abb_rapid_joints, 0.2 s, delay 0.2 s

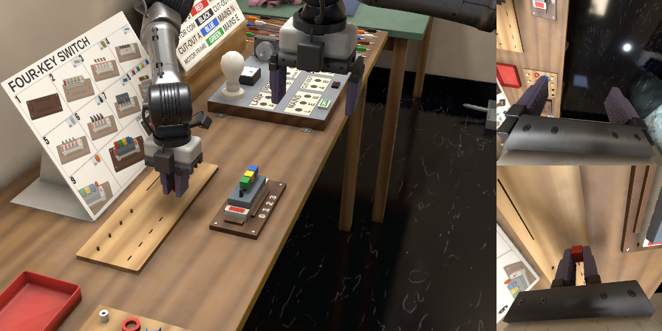R joints 4 41 -34 98 37 -78 31, 367 -325 856, 0 0 -100, 0 100 0, 15. L joints 70 11 -80 94 71 -97 80, 477 -39 1141, 0 0 -100, 0 100 0, 94. Torso joints 552. Base. Camera 1263 150 1528, -80 -29 -53, -35 94 0
T_ROB_R: MoveAbsJ [4.2,41.4,-33.5,97.5,37.1,-78.3,30.5], vmax, fine, tool0;
T_ROB_R: g_MoveTo 15.5;
T_ROB_L: MoveAbsJ [69.9,11.0,-80.3,94.0,70.6,-96.8,80.2], vmax, fine, tool0;
T_ROB_L: g_MoveTo 94.0;
Set_torso [551.7];
Set_base [0.0,0.0,0.0];

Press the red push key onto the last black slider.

T_ROB_R: MoveAbsJ [4.6,42.2,-32.9,104.6,37.7,-84.3,34.2], vmax, fine, tool0;
T_ROB_R: g_MoveTo 0.5;
T_ROB_L: MoveAbsJ [69.9,11.0,-80.3,94.1,70.6,-96.8,80.2], vmax, fine, tool0;
Set_base [-0.1,0.0,0.0];
